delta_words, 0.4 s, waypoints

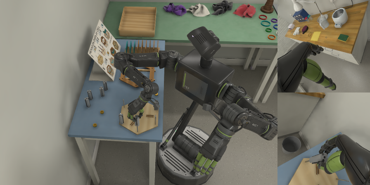R -49 1200 874, 1 100 5, -90 3 -42, 20, tips 15 26 124, 24 61 125, 6 62 126, -10 43 56, -22 42 51. L 234 920 471, 1 100 1, 71 -1 71, 96, tips 15 12 123, 21 -106 124, 4 -106 125, -13 -107 122, -28 -104 102. Base. Camera 2207, -2 75 67, 100 3 0

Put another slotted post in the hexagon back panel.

R left 1 down 33 ccw 1 close 15t500511497i499495498m500495498r500500500l500500500 L right 0 B500500500
